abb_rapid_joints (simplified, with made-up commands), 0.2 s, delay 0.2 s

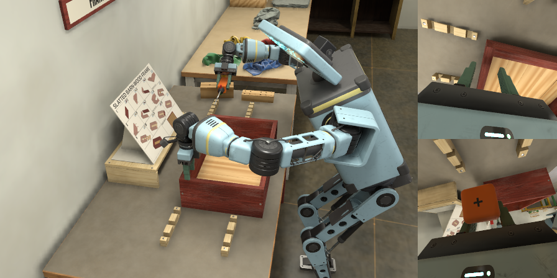R joints 107 70 -72 77 133 -83 102, 538 -401 189, 11 76 -65, -99 13 -1, 42. L joints 129 40 -95 74 -83 92 27, 615 289 174, 1 -1 -100, -14 -99 1, 50. Torso joints 369. Base. Camera 390 1494 1117, 10 -83 -55, -99 -10 -3
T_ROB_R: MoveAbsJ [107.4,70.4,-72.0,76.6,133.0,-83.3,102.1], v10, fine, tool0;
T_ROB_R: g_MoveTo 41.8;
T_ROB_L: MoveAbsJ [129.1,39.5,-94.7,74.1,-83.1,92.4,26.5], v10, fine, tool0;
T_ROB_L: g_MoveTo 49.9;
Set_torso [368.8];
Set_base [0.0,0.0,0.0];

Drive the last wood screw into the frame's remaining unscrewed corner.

T_ROB_R: MoveAbsJ [105.2,70.6,-72.2,76.8,133.0,-81.7,100.4], v50, fine, tool0;
T_ROB_R: g_MoveTo 31.9;
T_ROB_L: MoveAbsJ [129.2,39.6,-94.7,74.2,-83.2,92.4,26.5], v10, fine, tool0;
Set_base [-0.1,-0.1,0.0];
